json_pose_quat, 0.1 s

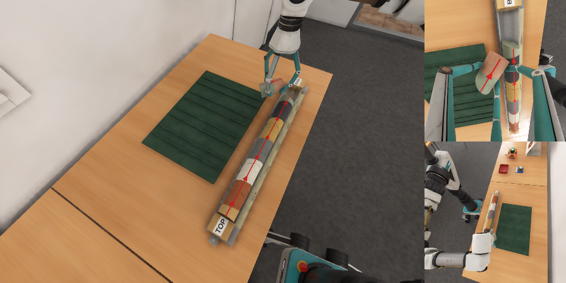R 451 -495 92, -7 9 -99, -69 72 11, 50, tips 0 -40 201, 22 18 200, -20 18 200. Base. Camera 445 49 584, 21 -46 -86, -92 -39 -1
{"arm": {"position": [0.451, -0.495, 0.092], "rotation": [0.016, 0.373, -0.926, -0.053], "gripper": 0.050, "thumb": [0.000, -0.040, 0.201], "index": [0.022, 0.018, 0.200], "middle": [-0.020, 0.018, 0.200]}, "base": [0.000, 0.000, 0.000]}

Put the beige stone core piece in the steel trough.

{"arm": {"position": [0.401, -0.542, 0.093], "rotation": [0.012, 0.540, -0.841, -0.021], "gripper": 0.035, "thumb": [0.000, -0.014, 0.196], "index": [0.025, 0.006, 0.199], "middle": [-0.021, 0.002, 0.198]}}
